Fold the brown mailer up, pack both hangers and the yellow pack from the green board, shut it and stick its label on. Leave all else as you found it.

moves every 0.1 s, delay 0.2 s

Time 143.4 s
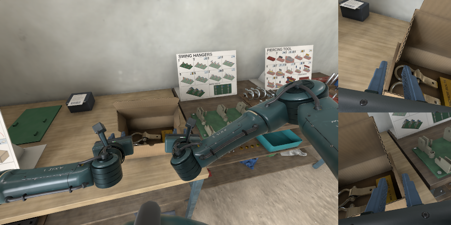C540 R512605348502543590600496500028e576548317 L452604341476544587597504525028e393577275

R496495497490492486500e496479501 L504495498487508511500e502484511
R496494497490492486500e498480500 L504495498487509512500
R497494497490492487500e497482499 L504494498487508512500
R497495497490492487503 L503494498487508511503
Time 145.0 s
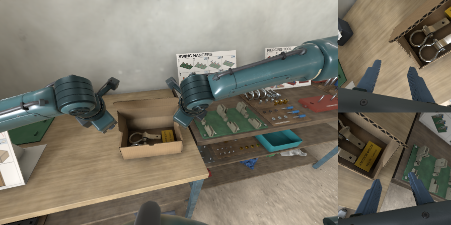C540 R517586347504581559558451565050e588517308 L447584339483581556569550448049e387549280

R505489506486487496500 L499491502497518505500
R505489506486487497505 L499492502497518505504
R505489506487487497500 L499492502497518505500
R505489506487487497506 L499491502497518506504
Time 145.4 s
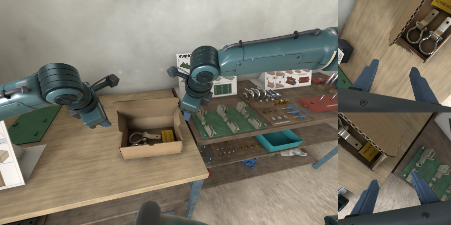C540 R520580350499592540539463584060e592516306 L446579340492583555546552428057e385546277

R505488506487488496500e497502502 L499491502497518506500e496491495
R505489506488488497500e490497504 L499492502497517505500
R503493504492492498500e492496502 L499495501498511503500
Re496498501
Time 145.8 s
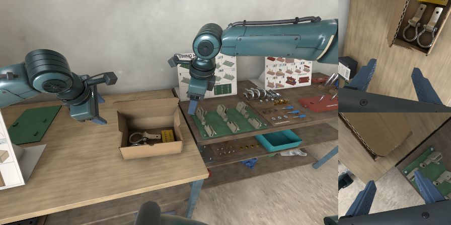C540 R522576352497597523523478595071e591517307 L446576341499585552524551417065e383543275

hold
hold
hold
R500500500
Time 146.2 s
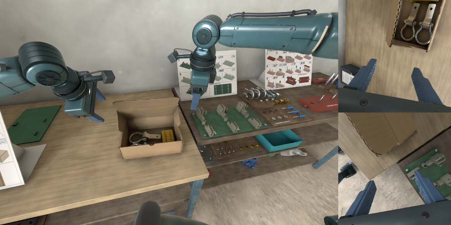C540 R523573354498599514514487598071e589516307 L446573341502586550511550414065e383542274

L500501499
hold
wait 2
R500500501499499500503 L517496510502500497486
R499499503498497500504 L536494518504501495472
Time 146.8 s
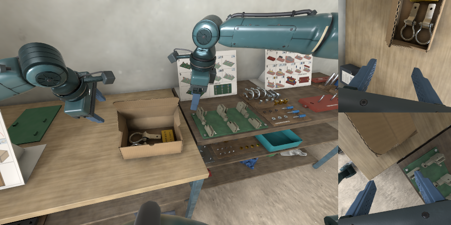C540 R523573354498599514514487598071e589516307 L446574341502586550511550414065e382542274

R499499504497496499500 L547497518506502495500
R500499504497496499500 L549501513508503496472
R499498503498496500500 L548502509506503496500
R499498503498496500505 L545502507503502497467
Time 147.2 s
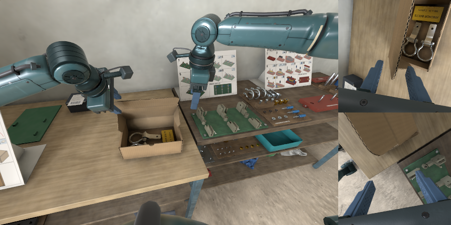C540 R523573355499599510510490599075e588516308 L460572347508583556512555417038e389543282

R499499504497496499500 L527501504
R499499504497496499500
R498499504498496500500 L500500500
R499499503498496500504 L500501499501500500500
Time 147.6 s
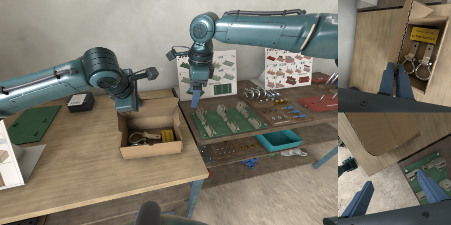C540 R523572356499600507505493600080e585517309 L475573350512580559512558419006e400544291

R500499504497496499500 L500502498508500501500
R500499504497496499500e495501502 L500504497515500502500e492504495
R499498504498497500500e494499502 L500505496518500502500
R499498504498497500505e494500502 L500506496519500502500
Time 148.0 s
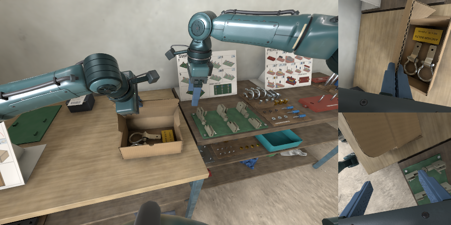C540 R522572358499600502498498600084e583518311 L475574349511575565511564424002e400545291

R499499504498496499500 L500506497519500502500
R499499504498496499500 L500506498519501502500
R499499504497496500500 L500506498520501502500
R499499504497496500504 L500506498520500502500
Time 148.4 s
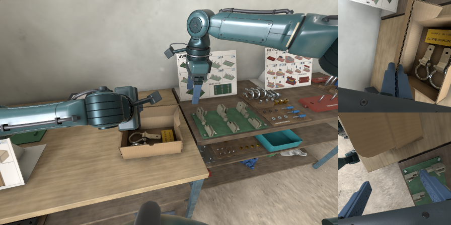C540 R522571359500600500493500600089e581518312 L476576347508559581509580441002e398548289

R500499504498496499500 L500506499520500502500
R496499503498497499500 L500506500520500502500
R480499499 L500506500519500502500
R463500496499499500500 L500506500519500502500e503516498
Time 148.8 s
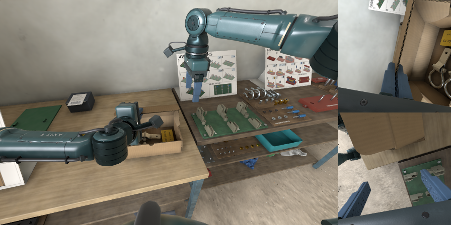C540 R522570361501600495486505599093e578519313 L476579346506531595504595469002e398556288

R453505493 L500506501519500502500e504514499
R450511493 L500506501519500502500e505515499
R452519493 L500506501519500502500e506515499
R456525494501500500497 L499506502519500502500
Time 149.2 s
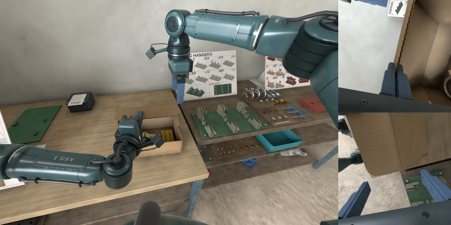C540 R508571359501600494485506599093e566519315 L476581346506507600501600493002e399563287

R469529496 L499506502519500502500
R481530497 L500506502519500502500
R492527499500500501493e495511502 L500506502519500502500
R497522500500500501483 L500505503519500502500
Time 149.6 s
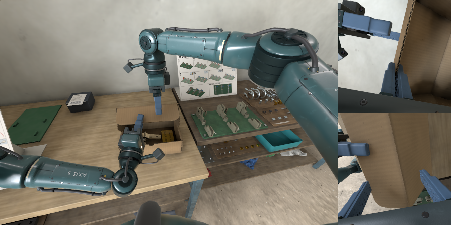C540 R490581357502600494485506599090e552525317 L476584346507480598497598521002e402570287

R500512500 L500505503519500502500e515511504
R500507501 L500504503518500502500e516509505
L500502502512500501500
hold
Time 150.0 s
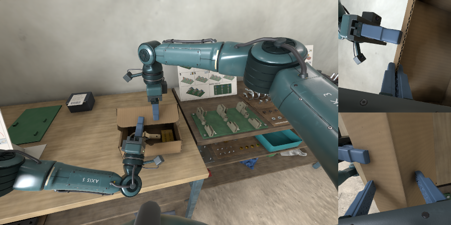C540 R488589356501600495485506599073e550528318 L475587348508454589493588546002e407575288

hold
hold
hold
R501501499499500500496 L500498501502500499512
hold
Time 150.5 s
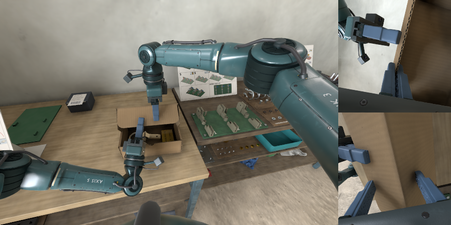C540 R488590357501600495485505599073e551528317 L475588348509447584492584554002e409577288

hold
hold
L500502498499500500510
L501506491492500499500
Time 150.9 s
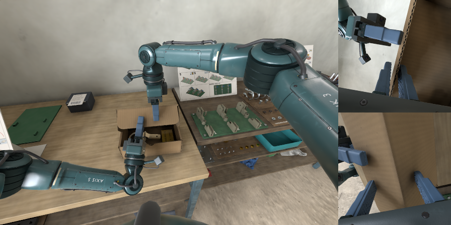C540 R488590356500600494485506599070e551528318 L475588348509445583492583555014e410577288

L502512484485500498500
L503515479482500498500
L502515479482499498497
L495514486485495497500e496505494
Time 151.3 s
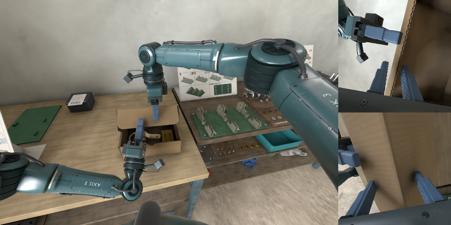C540 R488590356500600494485506599070e550529318 L476589346508452587493587549024e408578287

L488514492488491496496e500507496
L485515494489489496500e501510494
L485515495489489496497e500514490
L488517499488491496500
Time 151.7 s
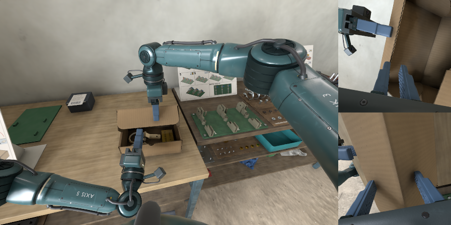C540 R488590356500600494485506599070e551529318 L475596338502473596496596527017e406580284

L491520504487494497500
L495522508486497498500
R500501501501500500494 L497524510486499498500
R500503500504500500500 L499522507489500498500
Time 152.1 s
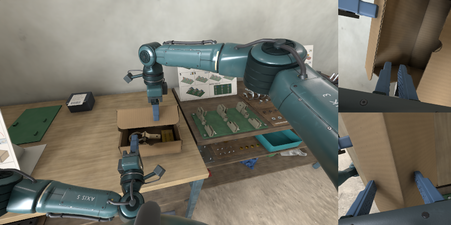C540 R488590356500600494485506599070e551529318 L469604337486493599499600507014e405585281

R500504500508500501492 L500518503493500499497
R500505499510500501500 L501511501
R500506499510500502497
R500507500510500502500
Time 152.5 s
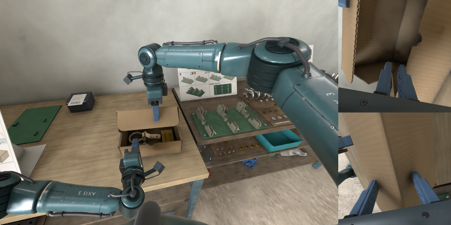C540 R488591356500600500485500599061e553528318 L468612340485509598502600491010e405586279

R500507501511500502497
R500507500511500501500 L500504500
R500507499510500501497e507493498
R500507500510500502500e506492498
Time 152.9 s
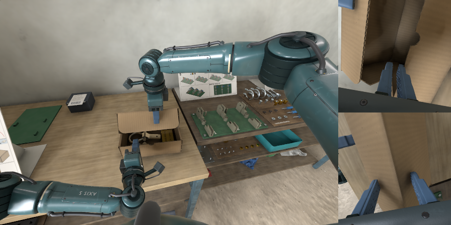C540 R488593356498599515486485598056e558525318 L468613340485509598501600491010e405586280

R501507499510500502497
R501508499510500501500
R501508498510500501497
R501508499510500501500
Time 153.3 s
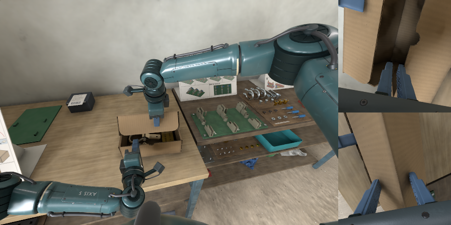C540 R488595355495595530486470594052e560523317 L468613340485509598501600491010e405586279

R501508498511500501500
R502510498513501501497
R501512498514500502500
R501509498509500501500
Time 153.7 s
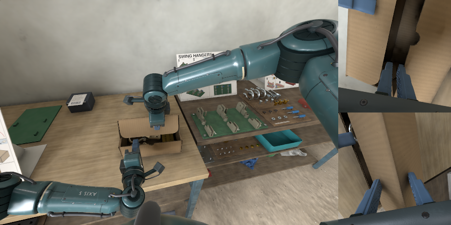C540 R489598354493590544487456589049e561521316 L468613340485509598501600491010e405586279

Re497498499
hold
hold
R500501501 L500501501500500500500
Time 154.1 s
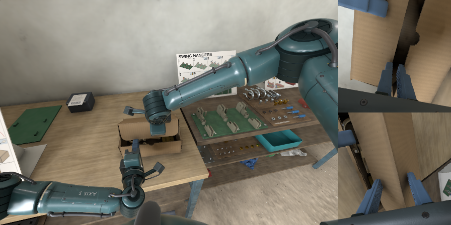C540 R489601352492583555488444582047e560521316 L468613340485509598501600491010e405586279

hold
hold
hold
hold
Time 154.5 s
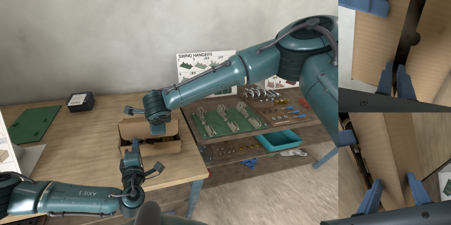C540 R489600352492583555488444582047e560520316 L468612340485508599501600492010e405586279

R500502501503501501494 L500504500
R500503501506501501500 L500506500
R501507500508501501500
R501510498509501501500
R501513497508501501500
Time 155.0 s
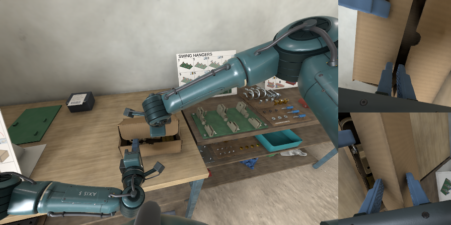C540 R489601352492580559489441580042e560521316 L468612340485508599501600492010e405586279

R501513497507500501500 L500505500
R501512497506500501500 L500500500497501500500
R501511497503500500506 L500495498496502500500
R501510496494500499500e498500500 L501492490
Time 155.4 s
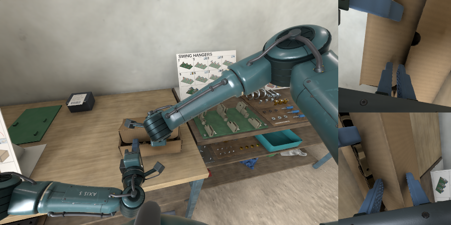C540 R489605350490572569490430571042e558524317 L468612340485508599501600492010e405586279

R501507495486500498516 L500490483499501500507
R501506494483500498500 L486490484
R500508491482500498511 L470488489500500500511
R501509489481500497500 L462487492e465479482
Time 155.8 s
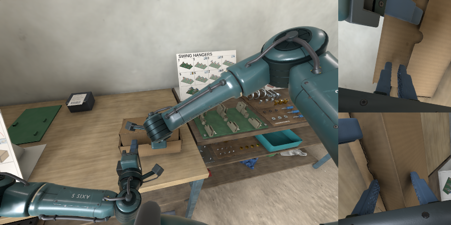C540 R489609348491577563489436576058e557524317 L468610336487511599501599489013e403585278

R501509491481500497500 L462487493501500500507e466477480
R500509492482500498500 L461487493e467477476
R500509494483500498500 L465488493e469478474
R500508496483500498500 L478493495
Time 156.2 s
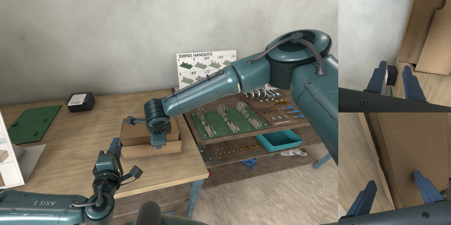C540 R490612345495591540488459590069e559525317 L454604332487511599501599489031e390577271

R500509497483500498500 L492498499
R500510499482500498500
R500509500483500498500
R500507500490500499500 L500500500
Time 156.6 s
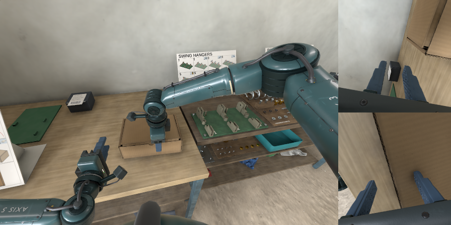C540 R490616342498599513487487598069e559531318 L444601330487511599501599489031e381571263

hold
R500504500499500500500
hold
hold
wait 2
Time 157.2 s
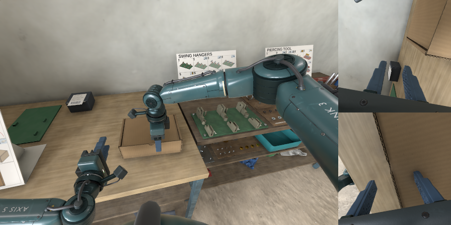C540 R490617343500600501487499599069e557536319 L444601330487511599501599489031e381571264

L499500502
hold
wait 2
R501486501499500500495e501490499 L484502513497499499500
R503469502499500500484 L467504525494497499500
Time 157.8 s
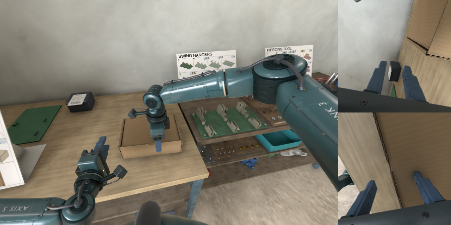C540 R490617343500600501487499599069e557536319 L444601330487511599501599489031e381571264

R506465505 L459503529493496499500
R509472505500500500485 L459503528493496498503
R510477506 L460503529493497498500
R508480506 L460504529493497499500e492483492
